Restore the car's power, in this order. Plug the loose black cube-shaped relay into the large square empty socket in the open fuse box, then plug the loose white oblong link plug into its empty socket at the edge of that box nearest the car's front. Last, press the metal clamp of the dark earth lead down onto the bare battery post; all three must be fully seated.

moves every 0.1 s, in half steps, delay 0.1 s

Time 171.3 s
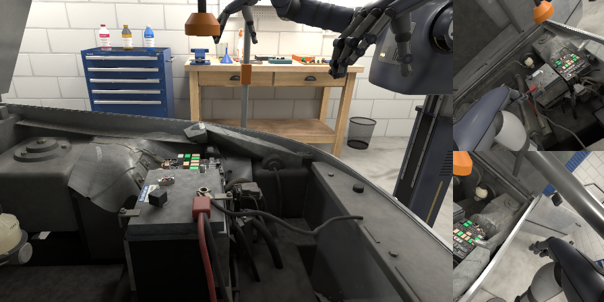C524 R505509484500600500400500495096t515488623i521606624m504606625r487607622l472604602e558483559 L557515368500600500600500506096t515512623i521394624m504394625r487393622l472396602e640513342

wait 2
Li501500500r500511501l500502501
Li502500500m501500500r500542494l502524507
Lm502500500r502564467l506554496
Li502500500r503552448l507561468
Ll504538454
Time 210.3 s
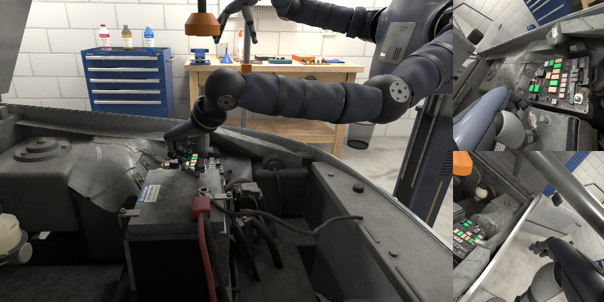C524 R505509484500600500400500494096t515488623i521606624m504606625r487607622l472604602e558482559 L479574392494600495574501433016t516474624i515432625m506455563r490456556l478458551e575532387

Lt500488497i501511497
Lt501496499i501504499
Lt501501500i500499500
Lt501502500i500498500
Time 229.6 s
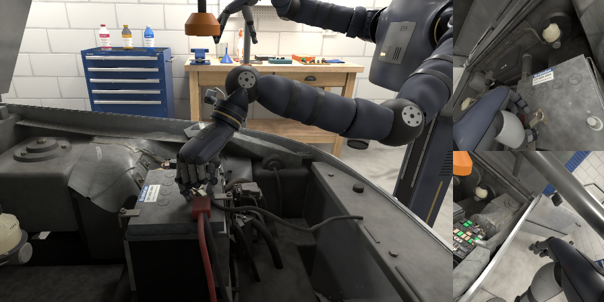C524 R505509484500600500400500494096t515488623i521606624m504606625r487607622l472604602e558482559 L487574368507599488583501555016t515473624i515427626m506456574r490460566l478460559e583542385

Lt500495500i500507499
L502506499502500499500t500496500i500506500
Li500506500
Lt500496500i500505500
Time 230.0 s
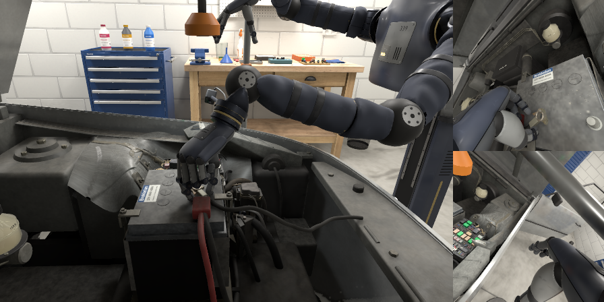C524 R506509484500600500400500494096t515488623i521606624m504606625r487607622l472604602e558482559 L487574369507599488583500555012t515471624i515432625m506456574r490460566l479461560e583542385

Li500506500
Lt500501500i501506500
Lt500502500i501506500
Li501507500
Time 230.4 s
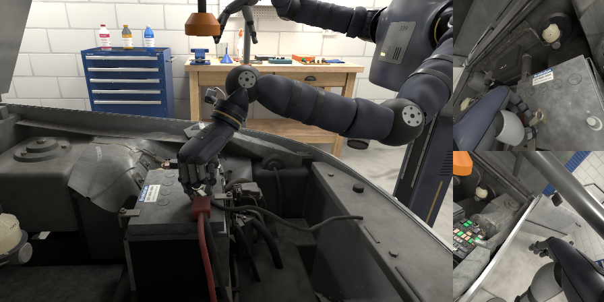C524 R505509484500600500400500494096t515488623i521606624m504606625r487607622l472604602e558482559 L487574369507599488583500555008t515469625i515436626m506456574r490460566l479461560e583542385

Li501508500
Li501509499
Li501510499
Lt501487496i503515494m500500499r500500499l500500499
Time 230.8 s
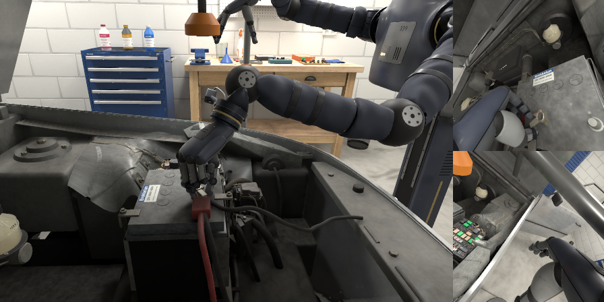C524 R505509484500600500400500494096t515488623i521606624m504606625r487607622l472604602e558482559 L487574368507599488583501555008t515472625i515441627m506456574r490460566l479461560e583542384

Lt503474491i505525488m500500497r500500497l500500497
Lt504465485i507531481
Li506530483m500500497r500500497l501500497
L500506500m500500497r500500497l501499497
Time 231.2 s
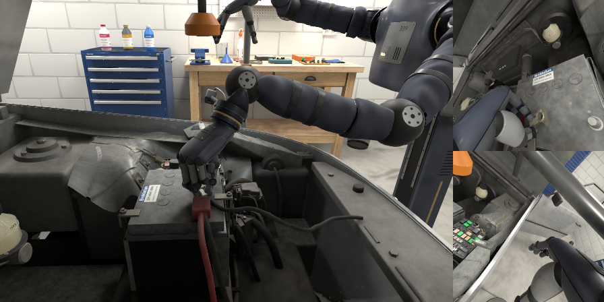C524 R505509484500600500400500494096t515488623i521606624m504606625r487607622l472604602e558482559 L487574368507599488583500555002t515469624i517448625m506456572r491460564l479461557e583543384

Lm500500497
Lm500500497r499500497l500500498
Lm500500497r499500497l500500498
hold
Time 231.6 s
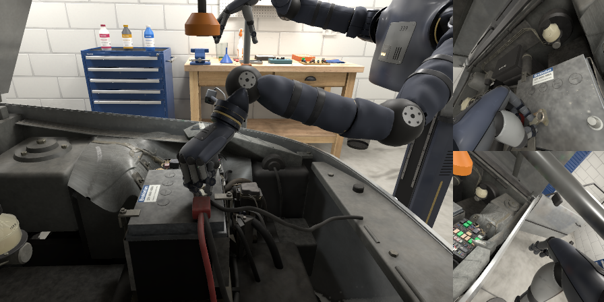C524 R506509484500600500400500494096t515488623i521606624m504606625r487607622l472604602e558482559 L487574368507599488583500555001t515468624i517448625m507456568r491460560l479460554e583543385

Lm500500497r500499498l500499498
Lt502483494i503516493m500500499l500500499
L500502500t500501500i500501500m500500501r500500501l500500501
L501502504500498500500t500501500i500498500
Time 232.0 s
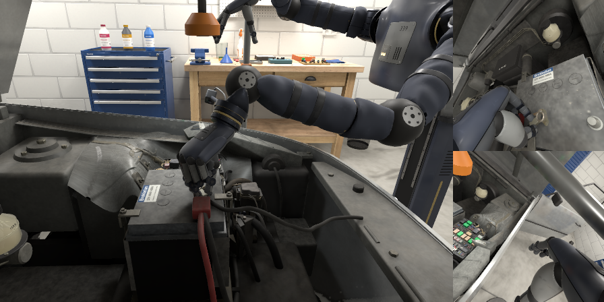C524 R506509484500600500400500494096t515488623i521606624m504606625r487607622l472604602e558482559 L487574368507599488583500555002t515469624i517448625m507456565r490459558l479460552e583543385

L502500509500492500500t500502500i500497500
L503500510500490500500t500502500i499496500
L502502509t500506500i499490500m500500502r500500502l500500501
Lt500504500i498488500r500499503l501501503
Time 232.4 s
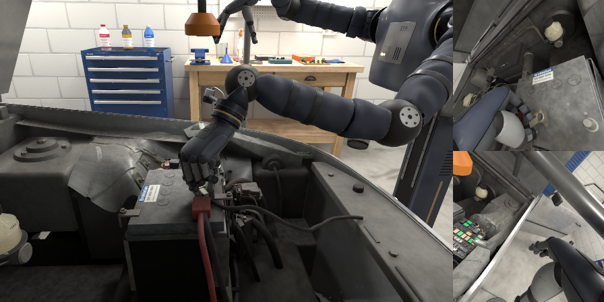C524 R505510484500600500400500495096t515488623i521606624m504606625r487607622l472604602e558482559 L488574370508599489580501559007t515472624i516444625m507456567r490460559l478460554e583543385

Lt501502500i499487500m500500502r500500504l501502503
Li499491499m500500502r500500504l501501503
Li500494500m500500502r500500502l500500502
Lt501494499i501503499m500501505r500500502l500499503
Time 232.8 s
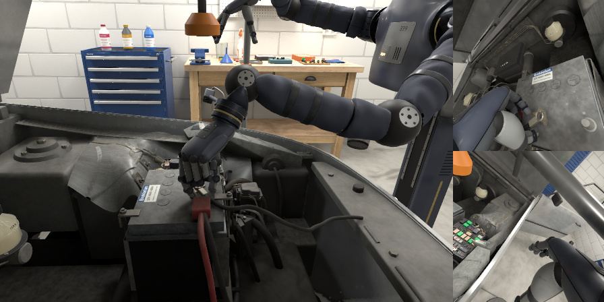C524 R505509484500600500400500495096t515488623i521606624m504606625r487607622l472604602e558482559 L488574370508599489580500559016t515475624i515430624m507456570r490460564l479461557e583543386

Lt502482496i503517497m500500502r500499500l500499500
Lt503471490i504529491m500500498r500500497l500499498
Lt503472488i504528488m500500497r500500497l501500497
Lt501484494i502516494m500500497r500500497l501499498
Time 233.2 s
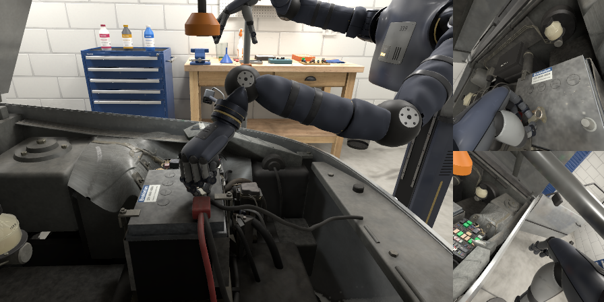C524 R505510484500600500400500494096t515488623i521606624m504606625r487607622l472604602e558482559 L488574370508599489580500559000t516463622i516442623m507456571r490460563l479460557e583543386

Lt501489497i502511497m500500497r500500497l501499498
L500496500t501490497i501510497m500500497l500500498
L500494500t501493498i501507498m500500497r500500497l500500498
Lt500497499i500504499m500500497r500499497l500500498
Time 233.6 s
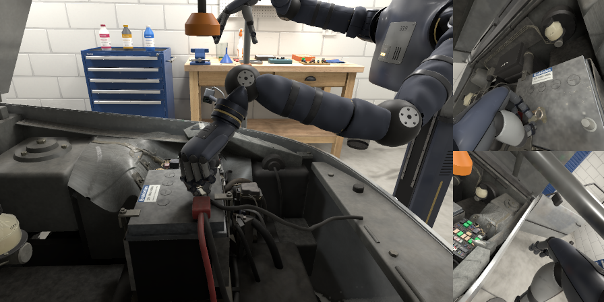C524 R505509484500600500400500494096t515488623i521606624m504606625r487607622l472604602e558482559 L488574370508599489580500559000t516463622i517441624m507456567r490460560l479460554e583543386

L498498501t500499500i499501500m500500497l500499498
L495500504t500501500i500499500m500499498l500499498
L495502507t500499500i500501500r499498499l500499499
L497504505t500500501i500501500m500500502r499499501l500500501
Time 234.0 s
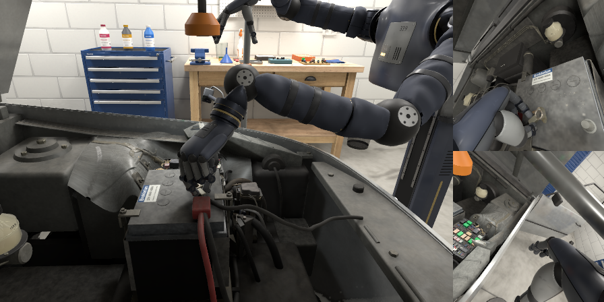C524 R505509484500600500400500494096t515488623i521606624m504606625r487607622l472604602e558482559 L487574371508599489580500560002t516465623i516440624m507456564r490459557l478459552e582543386

Li500500501m500500503r500500502
L500504500t500501500m500501504r500501503l501501503
Lt500498500i500501500m499500504r500501503l501501503
Lt501491497i501508497
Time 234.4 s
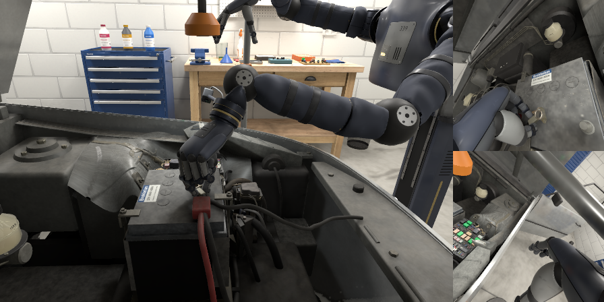C524 R505509484500600500400500494096t515488623i521606624m504606625r487607622l472604602e558482559 L487574371508599488580501559002t515466624i516440625m507456567r490459559l479459554e582543386

Lt502481493i503518493m499500500l500501500
L500504500t503472487i505527487m500500497r500499498l500499498
Lt504472486i505527486
Lt504471486i505527486m501500497r500499497l500499498
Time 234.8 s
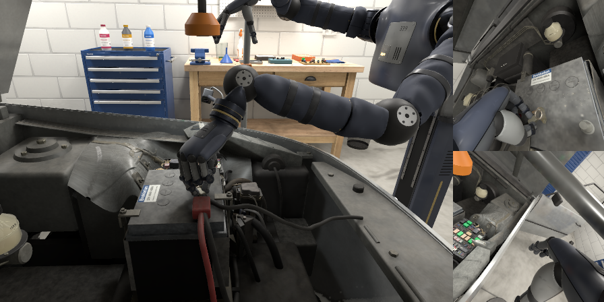C524 R505509484500600500400500494096t515488623i521606624m504606625r487607622l472604602e558482559 L487574371508599489580501559000t515463623i516442624m506456567r490459560l479460554e582543386

Lm500500497r500499497l500499498
hold
Lm500499498r500499498l500499498
hold
hold
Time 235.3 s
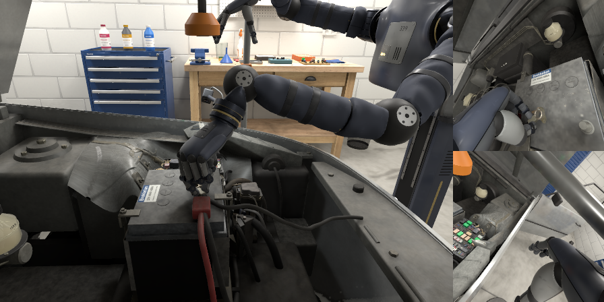C524 R505509484500600500400500495096t515488623i521606624m504606625r487607622l472604602e558482559 L487574371508599489580501559000t515463623i516442624m507455563r490457556l478458551e582543387

L500486500
L500470503
L501462517
L504468536
L506478550
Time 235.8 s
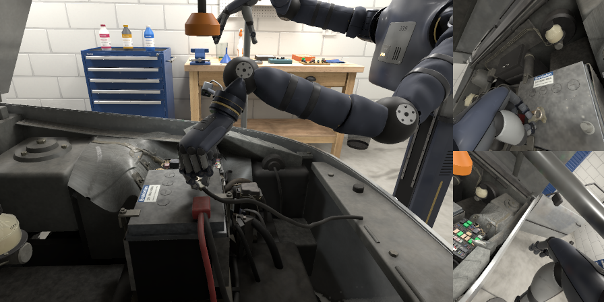C524 R505510484500600500400500494096t515488623i521606624m504606625r487607622l472604602e558482559 L487570372508599489580500559000t515463623i516442624m507455563r490457556l478458551e581542386

L506490557
L505500556
L506504550
L505506540i504521489
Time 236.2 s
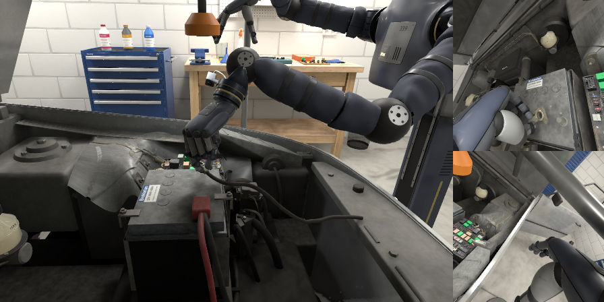C524 R505510484500600500400500494096t515488623i521606624m504606625r487607622l472604602e558482559 L488567384507599488580501559000t515457621i517448622m507455563r490457556l478458551e580544390

L503504529t504477489
L502502514t500503503i499494503m499501511r500503510l501503509
Lt500503503i499495503
Lt500501503i499497503
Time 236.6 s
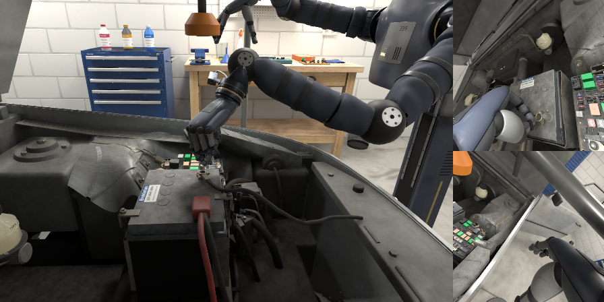C524 R505509484500600500400500494096t515488623i521606624m504606625r487607622l472604602e558482559 L489568390508599488580501559000t515457622i517447623m506456565r490458558l478459552e580545393

Lt500502501i499497501m500500502r500500502l500500502
L500500494504504502500t500512500i498493500m500500501r500500501
L500500484508510506500t500512500i499493500
L499504477511512507500i499494500
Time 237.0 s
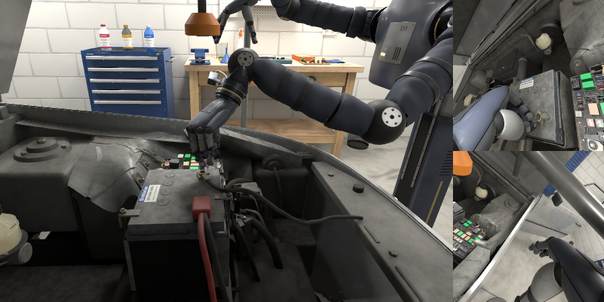C524 R505510484500600500400500494096t515488623i521606624m504606625r487607622l472604602e558482559 L489568390507599490581500559000t515461624i516442625m506456574r490460566l479461560e581545393

L499508477514512507500
L499510483511510507500
L500512487507506505500
L500514494
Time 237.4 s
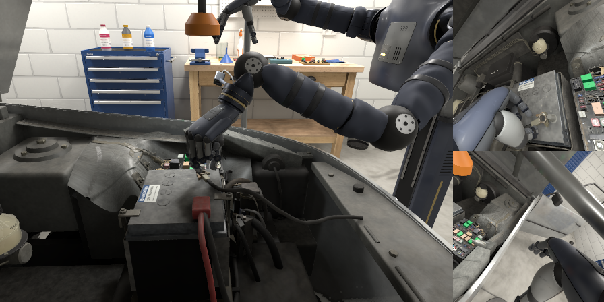C524 R505509484500600500400500494096t515488623i521606624m504606625r487607622l472604602e558482559 L488569386502600497586500552009t515471624i515437625m506456574r490460566l479461560e584547388

L502516499
L500518500
L500518500
L500514500
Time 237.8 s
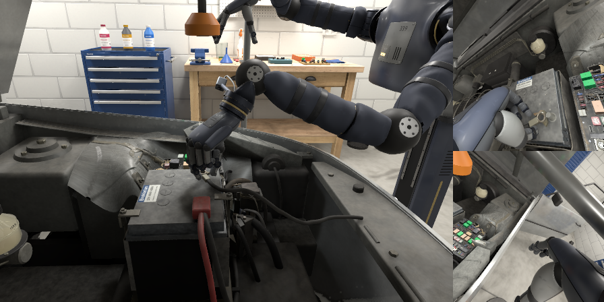C524 R505510484500600500400500494096t515488623i521606624m504606625r487607622l472604602e558482559 L488573385501600499586500551009t515471624i515436625m506456574r490460566l479461560e586548388

L501508502
L501508502
Li500499500
Lt500498500i500501500
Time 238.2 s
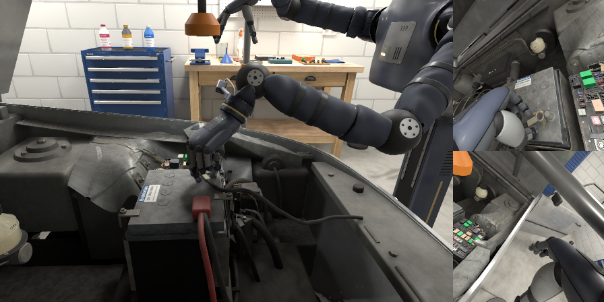C524 R506509484500600500400500494096t515488623i521606624m504606625r487607622l472604602e558482559 L489574385500600499586500551009t515470624i515436625m506456574r490460566l479461560e586549388

Lt500495500i500505500
hold
Lt501494500i501506500
Lt501500500i501507500
Li501507500
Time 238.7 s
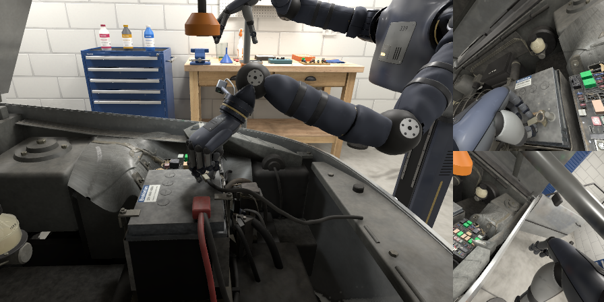C524 R505509484500600500400500494096t515488623i521606624m504606625r487607622l472604602e558482559 L488574385500600499586501551004t515467625i515439626m506456574r490460566l479461560e586549388

Li501508499
Lt500496499i501508498
Lt501483495i503518493m500500498r500499498l500500499
Lt503471488i506528486m500500497r500500497l501500497
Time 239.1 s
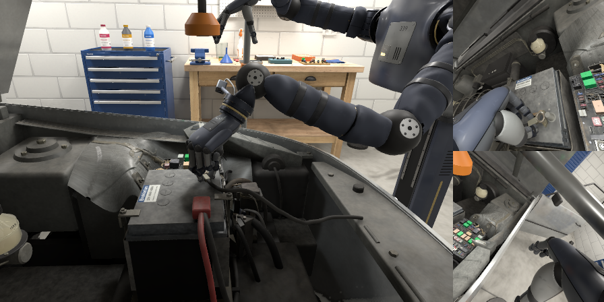C524 R505509484500600500400500494096t515488623i521606624m504606625r487607622l472604602e558482559 L488574385500600498586501551002t515467625i516444626m506456574r490460566l479461560e586549388

Lt504465484i507533481
Lm500500497r500500497
Lm500500497r500500497l501500498
Li507532482m501500497r500500497l500500498
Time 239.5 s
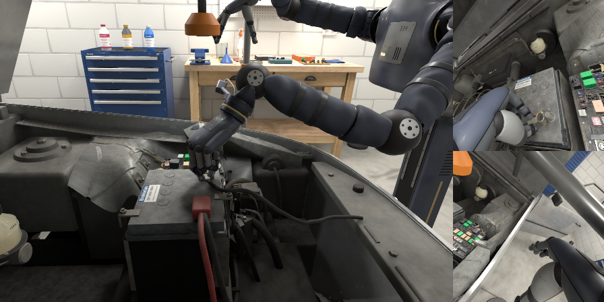C524 R505509484500600500400500494096t515488623i521606624m504606625r487607622l472604602e558482559 L488574385500600498586501551000t515465624i516445626m506456570r490460563l479461557e586549388

Lm501500497r500500497l500500498
L501508502m500500497r500500497l500500498
hold
Lm500500497r500499498l500499498
L500502500
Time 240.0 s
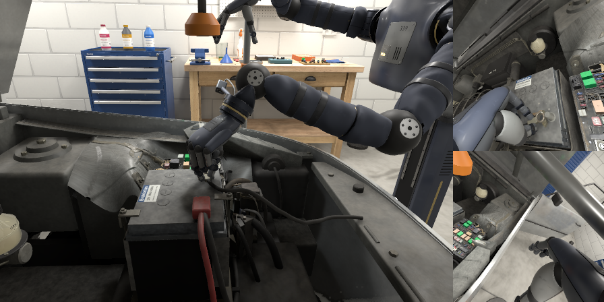C524 R505509484500600500400500494096t515488623i521606624m504606625r487607622l472604602e558482559 L488574385500600498586501551000t515465624i516445626m506456566r490460559l479461554e586549388

L498492501
L497484500t505466484m500499498r499499499l500499499
L499476498
L501474502
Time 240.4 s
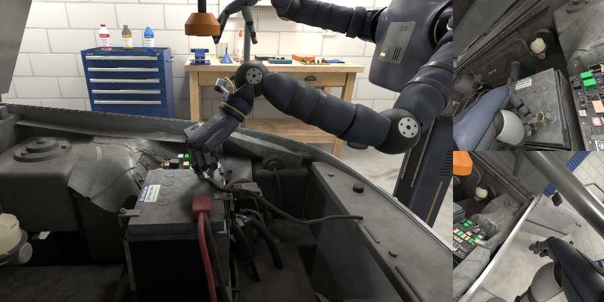C524 R505510484500600500400500494096t515488623i521606624m504606625r487607622l472604602e558482559 L488573385501600499586500551000t515465624i516445626m507456564r490459558l479459552e585548388

L500474506r500499499l500499499
L497482513
L498490520
L498496520
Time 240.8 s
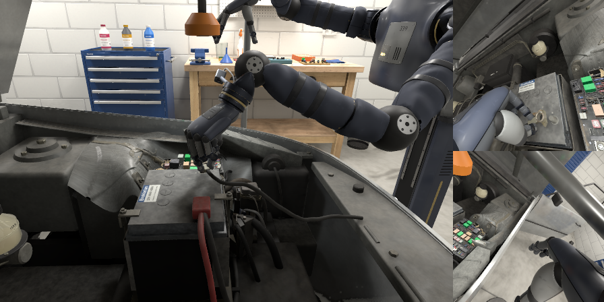C524 R505509484500600500400500494096t515488623i521606624m504606625r487607622l472604602e558482559 L488568386501600499586500551000t515465624i516445626m507455563r490458556l478458551e584547388

L499498517
L498498510
hold
hold
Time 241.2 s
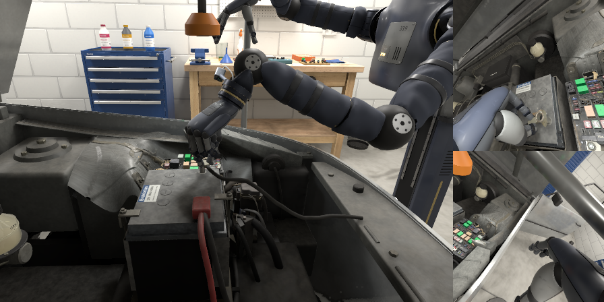C524 R505509484500600500400500494096t515488623i521606624m504606625r487607622l472604602e558482559 L488568390501600499586500551000t515465624i516445626m507455563r490458556l478458551e583547390

L503502500500502500500
L503506500
L503508500
L500510500
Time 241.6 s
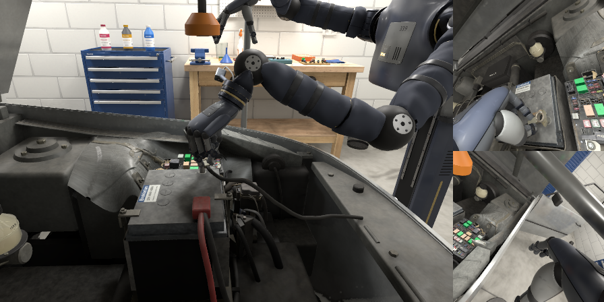C524 R505510484500600500400500494096t515488623i521606624m504606625r487607622l472604602e558482559 L488568390501600499587500550000t515465624i516445626m507455563r490458556l478458551e584547390

L500512500
L500512500t506466484i507531483r500499499
L500512500
L500512500
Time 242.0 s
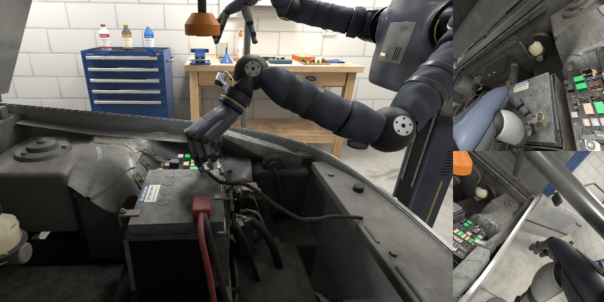C524 R505510484500600500400500494096t515488623i521606624m504606625r487607622l472604602e558482559 L488571389501600499587500550000t515465624i516445626m507455563r490458556l478458551e584548390

L501512502
L501510502
L500506500
L500504500
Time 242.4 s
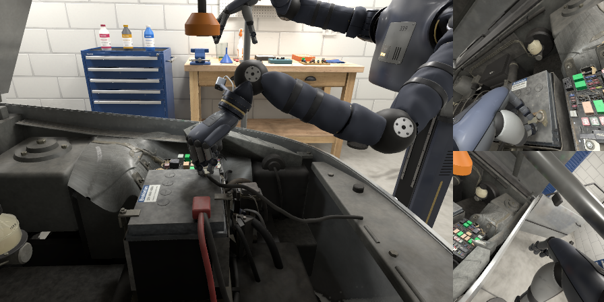C524 R505510484500600500400500494096t515488623i521606624m504606625r487607622l472604602e558482559 L488573390501600499587500550000t516465624i516445626m507455563r490457556l478458551e585549390

hold
hold
hold
L500502500t503482493i503517493
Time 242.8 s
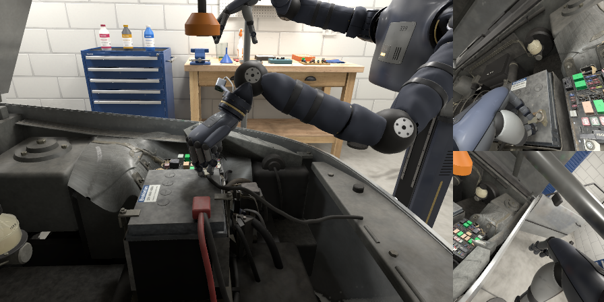C524 R505509484500600500400500494096t515488623i521606624m504606625r487607622l472604602e558482559 L488574389501600499587500550000t516465624i516445626m507455563r490457556l478458551e585549390

Lt501500500i500501500
Lt500502500i500499500
Lt500503500i500498500
Lt500503500i500497500
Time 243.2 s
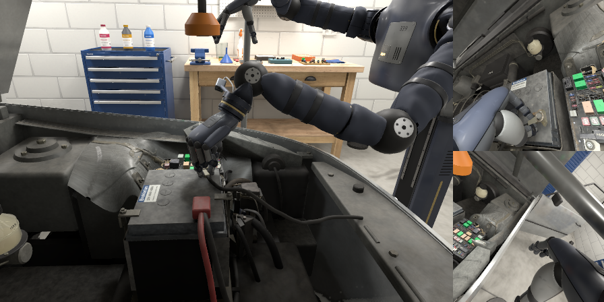C524 R505509484500600500400500494096t515488623i521606624m504606625r487607622l472604602e558482559 L488574389501600499587500550003t515467625i516443626m507455563r490457556l478458551e585549390

Lt500505500i499492500m500500502r500501502l500501501
Lt500503500i499491499m500499504r500502506l501502505
Lt500501500i499491499m500500505r500501504l500501503
Lt500499500i499494499m500502508r500503504l501502505
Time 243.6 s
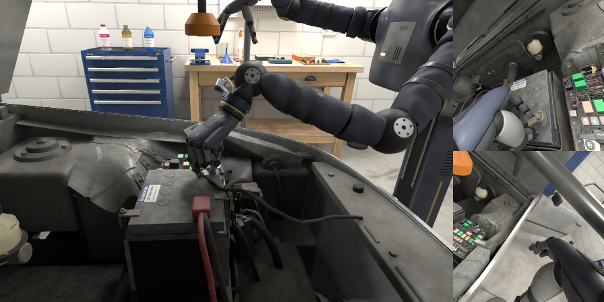C524 R505509484500600500400500494096t515488623i521606624m504606625r487607622l472604602e558482559 L488574389501600499587500550010t515472625i516438626m507455565r490458558l478459552e585549390

Li499500500m500503505r500501505l500501504
L500492500t500498500i500503501m500501504
L500478500m499500502
L498470504t500498500i500501500m499499502r500499502l501500502
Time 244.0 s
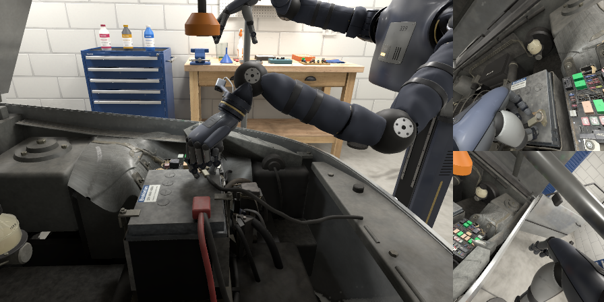C524 R505510484500600500400500494096t515488623i521606624m504606625r487607622l472604602e558482559 L488574389501600499587500550010t515471625i515434625m507457572r490460564l478461558e585549390

L494474515500504500500t500499500i500502500
L491482523500506500500t500497499i501504499m500500501r500500501
L489492527501508502500t501487496i502515496m500500499r500500498l500500499
L491502521t500497499i500504499m500500501r500501500l500500499
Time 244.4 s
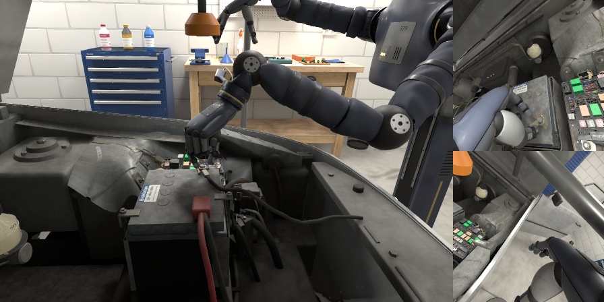C524 R505509484500600500400500494096t515488623i521606624m504606625r487607622l472604602e558482559 L487568392501600499588500548007t515469624i515437626m506456574r490460566l479461560e583547391

L495508509t501488496i502512496m500500498r500500498l500500498
L498508501t499505502i499495502m500500501r500500501l500500501
L502506499t500496499i500504499m500500499r500499500l501500500
L502508499t499506502i499493502m500500501r500500501l500500501
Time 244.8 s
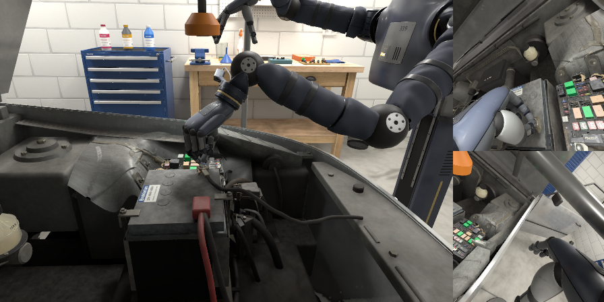C524 R505510484500600500400500494096t515488623i521606624m504606625r487607622l472604602e558482559 L485569395500600499589500546000t516460622i517447623m506456573r490460565l479461558e582547393

L500514500m500500501
L501520502
L503520500t500503501
L503522500t500498500i500502500
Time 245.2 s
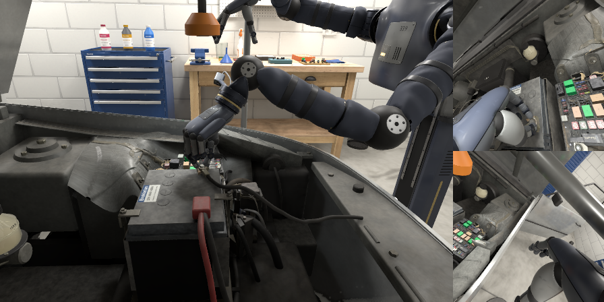C524 R505509484500600500400500494096t515488623i521606624m504606625r487607622l472604602e558482559 L485571395500600499589501546001t515465623i516441625m506456574r490460566l479461559e583548393

L502528499t500495499i500505499m500500498r500500498l500500499
L502532499m500500497l500500498
L503538497m500500497r500500497l501500497
L502538499t500495499m500500497
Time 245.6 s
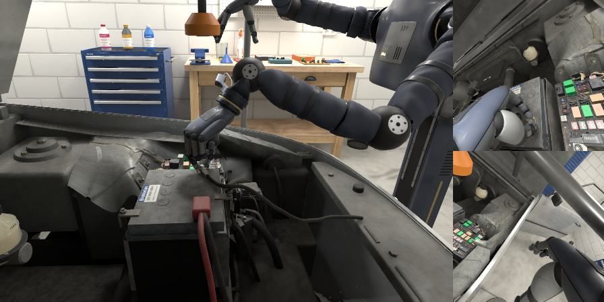C524 R506509485500600500400500494096t515488623i521606624m504606625r487607622l472604602e558482559 L485572395498600499589502546000t515464623i516441625m506456573r490460564l478461558e583549393

Lm500500497r500499498l500499498
L502538499
Lm500500498r499499498l500499499
hold
Ll500500499
Lm500500499
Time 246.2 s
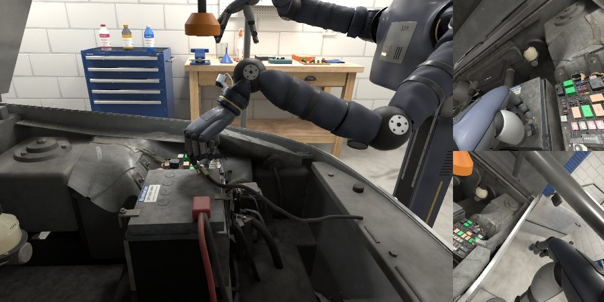C524 R506509485500600500400500494096t515488623i521606624m504606625r487607622l472604602e558482559 L485572395498600499589503546000t515464623i516441625m506456568r490459561l478460555e584549393

L502530499t500498499i500503499
L502518499t500500499i500501500m500500501l500500501
L500496497t500502500i500499500m500500501
L500472497t500503500i500497500
L506448495t500502501i500498500
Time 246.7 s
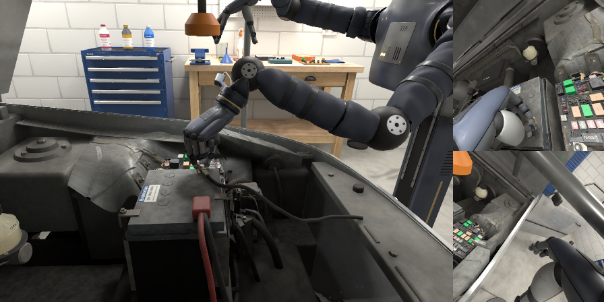C524 R505510484500600500400500495096t515488623i521606624m504606625r487607622l472604602e558482559 L485571395500600499589500546002t515465623i516440625m506456569r490459560l478460555e583549393

L521438490500502500500t500507501i499493500m500500501r500500502l501500501e498482478
L544442484500504500500t500516501i499485500m500501503l501501502e516494463
L570454478500508500500t500523501i500478501m500501504l501501503
L590468474502512499500i500483500r500500502
